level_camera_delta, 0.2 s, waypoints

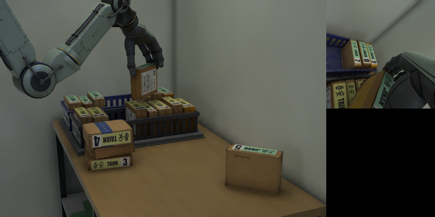R -72 279 1478, 17 98 -8, 42 0 91, 115, tips 20 -15 145, 27 132 144, 5 131 148, -16 126 145. Base. Camera 521, 0 27 96, 100 1 0

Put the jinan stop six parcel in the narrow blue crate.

R453501612501443500498t497506501i499491503m500490501 B500500500
